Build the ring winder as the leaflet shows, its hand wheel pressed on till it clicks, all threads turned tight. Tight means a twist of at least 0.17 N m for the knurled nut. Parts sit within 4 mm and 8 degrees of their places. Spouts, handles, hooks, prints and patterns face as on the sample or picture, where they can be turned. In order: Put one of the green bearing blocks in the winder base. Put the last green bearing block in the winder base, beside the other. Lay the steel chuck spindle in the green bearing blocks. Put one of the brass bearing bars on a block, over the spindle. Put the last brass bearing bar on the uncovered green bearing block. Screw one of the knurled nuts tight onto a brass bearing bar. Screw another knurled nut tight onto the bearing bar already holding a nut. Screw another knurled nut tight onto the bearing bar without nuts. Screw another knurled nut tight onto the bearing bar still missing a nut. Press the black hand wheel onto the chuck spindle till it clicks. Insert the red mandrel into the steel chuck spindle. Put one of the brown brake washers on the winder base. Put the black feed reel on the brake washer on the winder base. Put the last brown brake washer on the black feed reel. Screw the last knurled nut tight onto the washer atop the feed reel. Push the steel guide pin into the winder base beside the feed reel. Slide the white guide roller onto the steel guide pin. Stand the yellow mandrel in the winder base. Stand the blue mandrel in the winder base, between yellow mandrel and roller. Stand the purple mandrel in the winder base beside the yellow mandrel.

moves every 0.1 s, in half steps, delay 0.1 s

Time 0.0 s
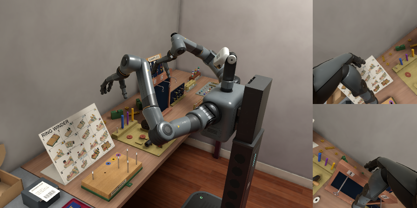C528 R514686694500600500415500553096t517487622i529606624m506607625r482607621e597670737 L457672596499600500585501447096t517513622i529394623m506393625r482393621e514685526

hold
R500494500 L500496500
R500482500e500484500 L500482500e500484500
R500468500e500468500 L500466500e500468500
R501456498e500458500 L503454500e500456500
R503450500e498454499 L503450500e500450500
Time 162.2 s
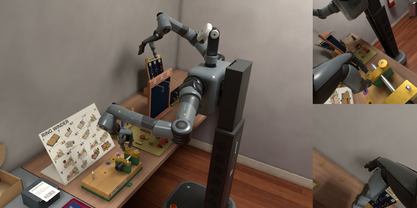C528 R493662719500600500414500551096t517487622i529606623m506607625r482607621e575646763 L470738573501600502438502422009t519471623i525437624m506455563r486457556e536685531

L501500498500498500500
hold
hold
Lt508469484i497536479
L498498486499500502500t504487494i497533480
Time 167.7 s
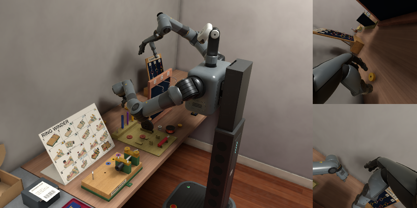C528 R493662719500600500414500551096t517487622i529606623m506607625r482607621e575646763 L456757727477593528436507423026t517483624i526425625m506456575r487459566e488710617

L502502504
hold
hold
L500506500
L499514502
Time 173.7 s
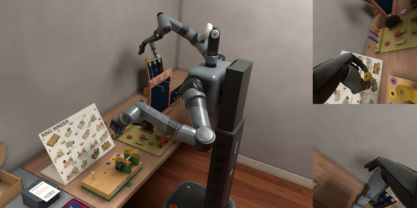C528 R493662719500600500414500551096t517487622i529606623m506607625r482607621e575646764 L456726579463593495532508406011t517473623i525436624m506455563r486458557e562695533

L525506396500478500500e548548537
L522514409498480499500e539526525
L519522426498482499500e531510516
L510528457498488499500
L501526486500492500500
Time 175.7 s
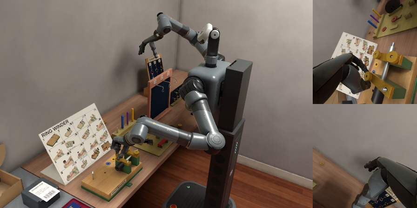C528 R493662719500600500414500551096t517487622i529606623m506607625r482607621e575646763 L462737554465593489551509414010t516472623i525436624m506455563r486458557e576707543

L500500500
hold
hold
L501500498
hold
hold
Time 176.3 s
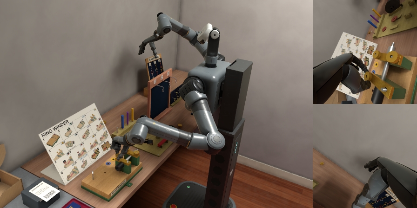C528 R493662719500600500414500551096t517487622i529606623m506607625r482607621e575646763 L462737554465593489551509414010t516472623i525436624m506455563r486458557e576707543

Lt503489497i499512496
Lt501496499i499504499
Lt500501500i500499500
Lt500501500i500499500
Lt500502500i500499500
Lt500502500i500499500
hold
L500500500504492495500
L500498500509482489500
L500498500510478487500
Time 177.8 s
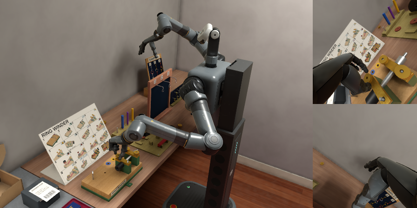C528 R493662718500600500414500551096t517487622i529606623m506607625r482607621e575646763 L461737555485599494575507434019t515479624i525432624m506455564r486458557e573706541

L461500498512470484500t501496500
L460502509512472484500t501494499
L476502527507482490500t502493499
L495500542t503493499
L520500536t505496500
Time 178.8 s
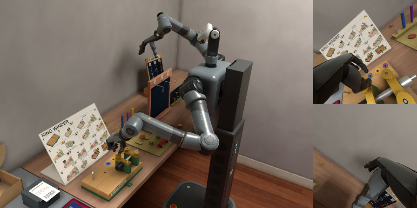C528 R493662719500600500414500551096t517487622i529606623m506607625r482607621e575646763 L460737560498600501588502452008t522468622i525432624m506456566r487458559e568707540

L483502459500500500500t493511502
L469504468t488507500
L460506492t492498499
L461504515t494495499
R501500506 L479498534t497495499
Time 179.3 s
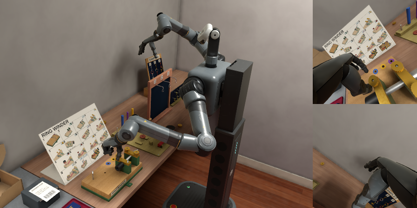C528 R492662718500600500414500551096t517487622i529606623m506607625r482607621e575646763 L455737554498600502588502452022t514482624i525432624m506456566r487458559e565706539

R505500506 L499496544t499495499
L520498536t503495500
L537500521t505498501
L542502497t505503501
L537502475t504507502
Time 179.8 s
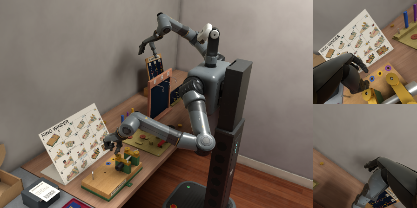C528 R493662719500600500414500551096t517487622i529606623m506607625r482607621e575646763 L457737562498600501588503452008t514469622i525432624m506456566r487458559e565707539

L522504461t502511502
R499498494 L505504454t497514503
L498504460t493515502
Lt490515502
Lt491506500
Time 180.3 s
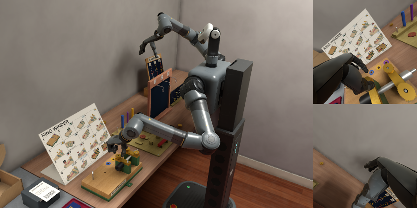C528 R494662719500600500414500551096t517487622i529606623m506607625r482607621e575646763 L461736555498600501588502452021t521481624i525432624m506456566r487458559e569706540

Lt494499499
R504500505 L501498506t499494499i500499500m500500504r500501504
L502496507t501493499m500500506r500501505
R503500502 L497498500t502495500m500500506r500501505
L488500493t503495500m500500504r500500503
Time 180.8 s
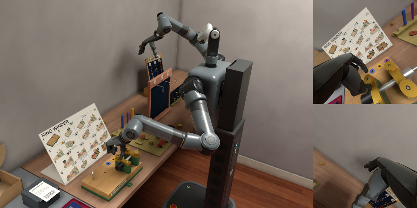C528 R493662719500600500414500551096t517487622i529606623m506607625r482607621e575646763 L460737555498600501588502452020t515481623i525432624m506456571r487460563e569706540

L479500491t502494500r500500502
L475500496
L475500506t502492499
R499500502 L476500512t503492499
L481500518t504492499
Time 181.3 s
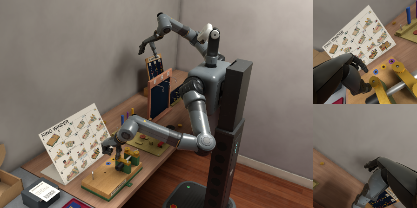C528 R493662719500600500414500551096t517487622i529606623m506607625r482607621e575646763 L454737554498600501588502452017t515477623i525431624m506456573r487460565e563706539

L488500526
R500500500 L498500529t502498500
L509500527t501501500
L519500522t499504500
L524500511i500499500m500500501r500500501
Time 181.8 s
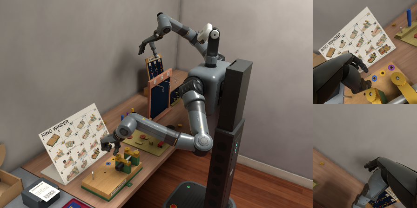C528 R493662719500600500414500551096t517487622i529606623m506607625r482607621e575646763 L454737561498600501588502452012t518472623i525431624m506456573r487460565e562707539

L528500504t499504501
L528500494t498505501
L525500484t498507501
L517502475t497508501
L510502470t496508501
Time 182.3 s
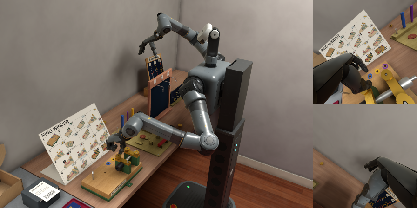C528 R493662719500600500414500551096t517487622i529606623m506607625r482607621e575646763 L460737561498600502588503452013t519473623i526431624m506456574r487460566e568707540

L502502468t495507501
L491502473t494504500
R498500499 L483500479t496500500
L481500485t498498500
L480500493t499497500
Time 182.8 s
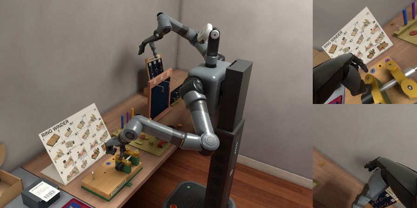C528 R493662718500600500414500551096t517487622i529606623m506607625r482607621e575646763 L459737554498600502588502452022t514482624i526431624m506456574r487460566e569706540

L478500499t501496500
L476500504t502495499
R500500500 L477500513
L481500521t503495499
L491500528t503496500
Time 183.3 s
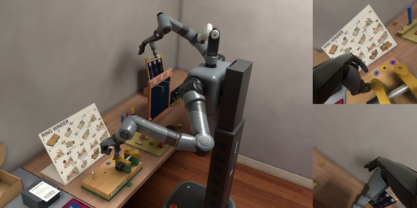C528 R493662718500600500414500551096t517487622i529606623m506607625r482607621e575646763 L453737555498600502588502452018t515478623i526431624m506456574r487460566e563706539

L502498530t503497500
L513500525t503499500
L522500517t503501500
L527500508t503503501e527494501
L528500499
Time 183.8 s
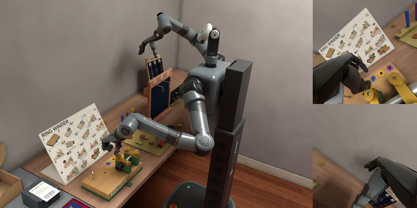C528 R493662719500600500414500551096t517487622i529606623m506607625r482607621e575646763 L455737561498600501588502452012t518472623i526431624m506456574r487460566e563707539

L520500500t500506501
L502502514t498508501
L501502516t497507501
L523500500t498503500
L541498476t499499500
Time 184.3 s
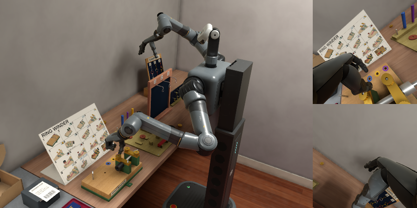C528 R493662719500600500414500551096t517487622i529606623m506607625r482607621e575646763 L459737564498600501588502452019t518478624i526431625m506456574r487460566e567706539

L534498456
L511500453
L488502466
L479502481
hold
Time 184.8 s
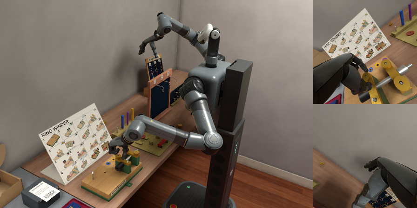C528 R493662718500600500414500551096t517487622i529606623m506607625r482607621e575646763 L463737554498600502588503452017t517477624i526430625m506456574r487460566e572705540

hold
hold
hold
R498500499 L494500505
L488500509
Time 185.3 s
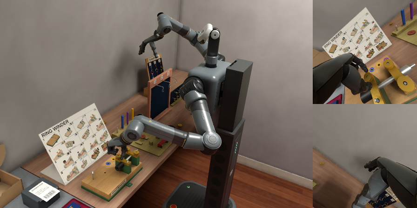C528 R493662719500600500414500551096t517487622i529606623m506607625r482607621e575646763 L462737554498600501588502452017t517477624i526430625m506456574r487460566e571705540

L483500502
L479498494
L475500496t500495499
L473500502t500494499
L474500510t501492499
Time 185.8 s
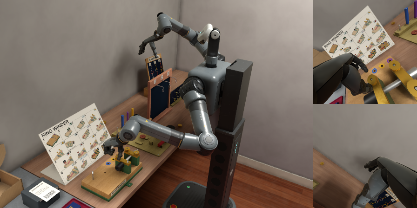C528 R493662718500600500414500551096t517487622i529606623m506607625r482607621e575646763 L457737553498600502588502452022t516482624i526430625m506456574r487460566e566705538

L477500517t502492499
L485498526t503492499
L493498532t504493499
L508500532
L520500523t503500500
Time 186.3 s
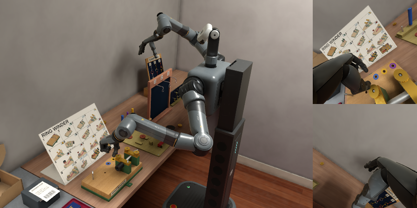C528 R493662719500600500414500551096t517487622i529606623m506607625r482607621e575646763 L453737559498600501588502452013t517473623i526430625m506456574r487460566e561706538

L526500512t500503501
L524500506t499505501
L503500510t498506501
L489502517t498508501
L513500510
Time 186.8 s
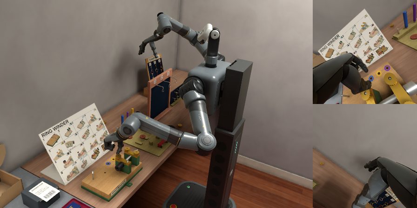C528 R493662719500600500414500551096t517487622i529606623m506607625r482607621e575646763 L456737563498600501588502452015t517475623i526430625m506456574r487460566e565706539

L546500493t500501500
L550498465
L532498446
L500500454
L481502473
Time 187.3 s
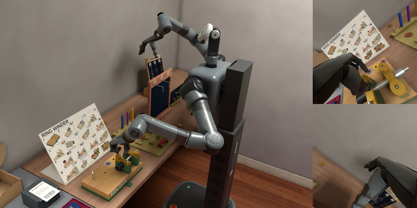C528 R494662719500600500414500551096t517487622i529606623m506607625r482607621e575646763 L465737556498600501588503452018t517477623i526430625m506456574r487460566e573705541

L483502489
L494500498
hold
hold
L494498505
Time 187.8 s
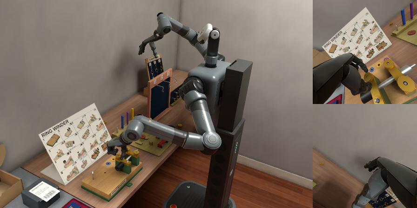C528 R493662719500600500414500551096t517487622i529606623m506607625r482607621e575646763 L462737554498600501588502452018t517477623i526430625m506456574r487460566e571705540

L488500509
L485500503
L485500496t500497500
L482500497t500495500
L479500501t500493499
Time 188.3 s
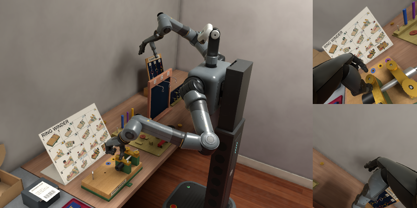C528 R493662719500600500414500551096t517487622i529606623m506607625r482607621e575646763 L459737554498600501588502452022t517481624i526430625m506456574r487460566e568705539

L479500504t500492499
L480500507t501489499
L480500513t502487499
L481500515t503487499
L484498501t504489499
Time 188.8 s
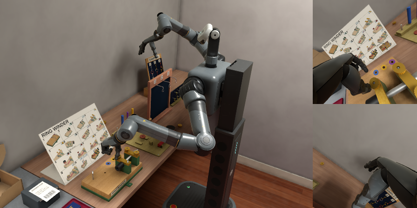C528 R493662718500600500414500551096t517487622i529606623m506607625r482607621e575646763 L454737554498600501588502452020t513480624i526430625m506456574r487460566e564705538

L495498481t504494499
L528498474t501503500
L557500481t500506500
L550500501t499506501
L525500517
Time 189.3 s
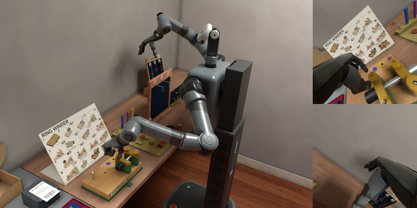C528 R493662718500600500414500551096t517487622i529606623m506607625r482607621e575646763 L460737551498600502588503452015t518474623i526430625m506456574r487460566e568705539

L507500518
hold
hold
hold
hold
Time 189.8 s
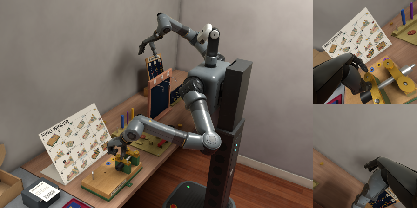C528 R493662719500600500414500551096t517487622i529606623m506607625r482607621e575646763 L462737554498600501588502452017t517477624i526430625m506456574r487460566e571705540

hold
Lt500493500i500503501
hold
Lt500494500i500504500
Lt500500499i499507499
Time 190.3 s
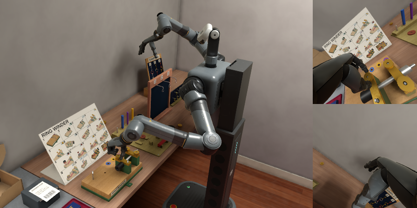C528 R493662719500600500414500551096t517487622i529606623m506607625r482607621e575646763 L462737554498600501588502452013t517473624i525433625m506456574r487460566e571705540

L499500502t500492498i499509498
Lt502476492i498523492m500500498r500500498
Lt504467488i498529487m500500497r500500497
Lt503474491i498521491m500500497
L498500499500508500500t504474491i498522491m500500497r500500497
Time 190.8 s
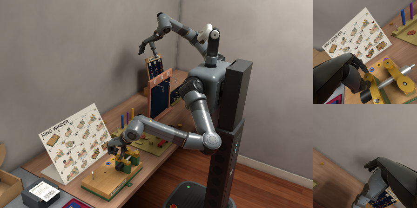C528 R493662719500600500414500551096t517487622i529606623m506607625r482607621e575646763 L462737554498600502588502452009t515472623i525436625m506456572r487460564e571705540

L497500500500522500500t506471489i498526488m500500497r500500497
L497498500500532500500t506467487i497529486m500500497
L497498500500534500500t507464484i497533483m500500497r500500497
L497500500500534500500t507460481i497536480m500500497
L497498500500536500500t508459480i497537479m500500497r500499497
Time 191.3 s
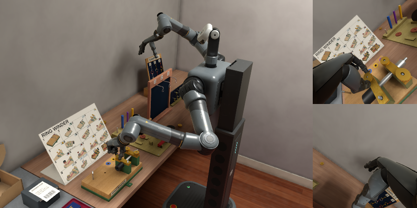C528 R493662719500600500414500551096t517487622i529606623m506607625r482607621e575646763 L462737554499600502574502433009t515471623i525436625m506456568r487459560e567704538

L497498500500536500500m500500497
L496500502500536500500r500499498
L496498502500530500500e475488490
L499498502500520500500m500499499r500499499
L499500502500512500500
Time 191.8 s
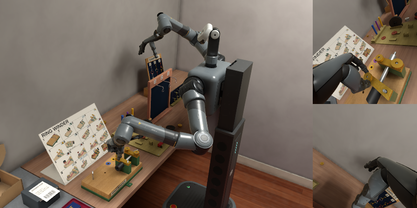C528 R493662718500600500414500551096t517487622i529606623m506607625r482607621e575646763 L462737554499600502552502415009t515471623i525436625m506456564r487458557e560702536

L499500502500510500500
L499498502500512500500
L499500502500512500500
L499500502500512500500
L499498502500510500500
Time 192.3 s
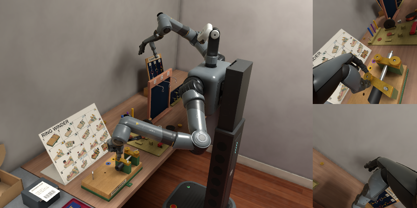C528 R493662718500600500414500551096t517487622i529606623m506607625r482607621e575646763 L462737554499600502544502410009t516471623i525436625m506455564r486458557e557701535

L499500502500510500500
L499500502500512500500
L499500502500512500500
L499500502500510500500
L499500502500516500500
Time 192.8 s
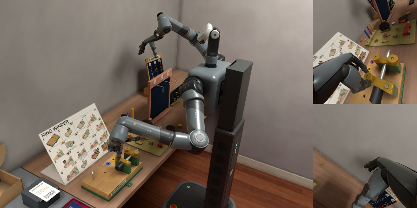C528 R493662719500600500414500551096t517487622i529606623m506607625r482607621e575646763 L461737554499600502535502407009t516471623i525436625m506455564r486458557e555701535

L499500502501524498500
L499500502501524498500
L500500503500518500500
L500500503500512500500
L500500503500510500500
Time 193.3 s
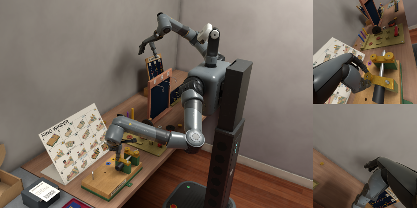C528 R493662719500600500414500551096t517487622i529606623m506607625r482607621e575646763 L461737554500600503520502402009t517471624i525436625m506455564r486458557e550700534

L500500503500512500500
L500500500500498500500
hold
hold
hold
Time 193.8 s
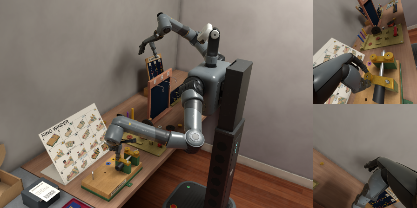C528 R493662719500600500414500551096t517487622i529606623m506607625r482607621e575646763 L461737554500600502519502402009t517471624i525436625m506455564r486458557e550700534

hold
Lt504472489i498526488
Lt501493498i500507498
Lt500501500i500499500
Lt500501500i500499500
Lt499501500i500499500
Lt499502500i500498500
Lt500507500i501494500m500501503r500501502
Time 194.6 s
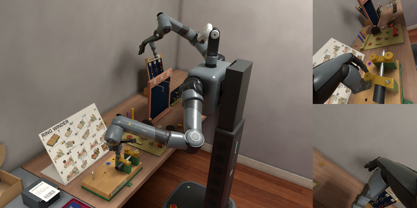C528 R493662719500600500414500551096t517487622i529606623m506607625r482607621e575646763 L461737554500600503518503402014t517474624i525433625m506455564r486458557e550700534

Lt500510500i501491500m500500506r500501505
Lt500507500i500494500m500500506r500501505
Lt500502500i500498500m500500506r500501506
Lm500500505r500501505
Lm500500504r500501504
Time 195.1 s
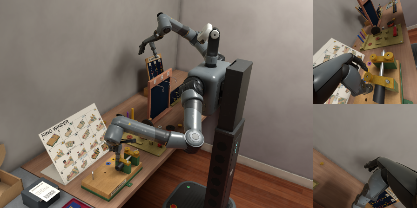C528 R493662719500600500414500551096t517487622i529606623m506607625r482607621e575646763 L461737554500600503518503402025t517482624i526425625m506456571r487459563e550700534

L500496500m500500503
L500484500r500500501
L500472510t500501500i500499500
L499466537500496500500
L498466564500494500500
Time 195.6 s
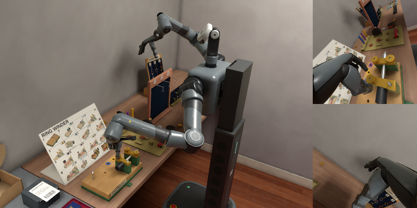C528 R493662718500600500414500551096t517487622i529606623m506607625r482607621e575646763 L461733556500600503519503402025t517482624i526425625m506456575r487460566e549699534

L498476587500490500500
L496488603500488500500
L495494608500488500500e490498500
L494494606500488500500
L497494606500488500500
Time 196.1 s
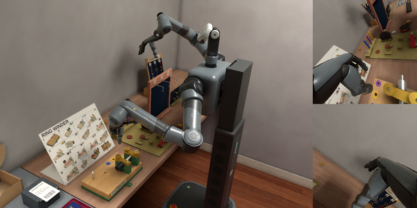C528 R493662719500600500414500551096t517487622i529606623m506607625r482607621e575646763 L460728582500600502528501404026t517482624i526425625m506456575r487460566e548699534

L497494606500488500500
L495496608502488501500
L491498607502488501500
L485504605500488500500
L476512603500488500500
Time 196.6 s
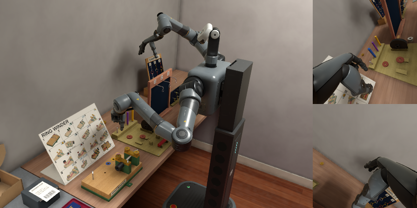C528 R493662719500600500414500551096t517487622i529606623m506607625r482607621e575646763 L459727612501600501539501408026t517482624i526425625m506456575r487460566e537697534

L467522598502488501500
L460532595502488501500
L453540587500488503500
L448544584500488503500
L448546581502488501500
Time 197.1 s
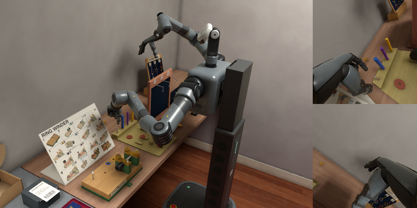C528 R493662719500600500414500551096t517487622i529606623m506607625r482607621e575646763 L449735638500600500549500413026t517482624i526425625m506456575r487460566e515695542

L445546581502486501500
L445546581499488502500
L446546582499488502500
L446548582499488502500
L448548581499488502500
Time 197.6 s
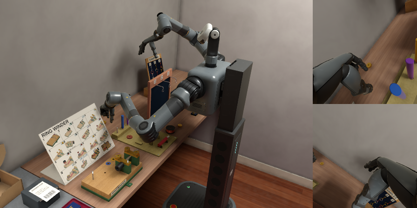C528 R493662719500600500414500551096t517487622i529606623m506607625r482607621e575646763 L435748660501600500559500419026t517482624i526425625m506456575r487460566e499706563

L453542575500490503500
L461536561500492503500
L471526541500492500500
L482516524
hold
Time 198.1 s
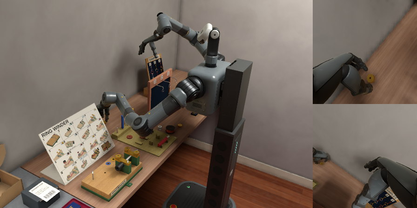C528 R493662719500600500414500551096t517487622i529606623m506607625r482607621e575646763 L424757677501600500565499424026t517482624i526425625m506456575r487460566e492713584

L499502502
hold
hold
L497508498
L495516496499498502500
L497522498
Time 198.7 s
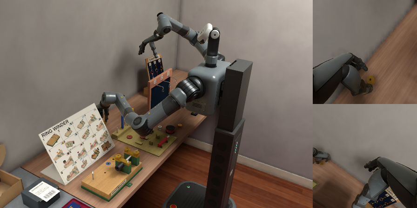C528 R493662719500600500414500551096t517487622i529606623m506607625r482607621e575646763 L423758677501600500566500424026t517482624i526425625m506456575r487460566e491713585

L498526499
L500524497
L501518498
L500510500
hold
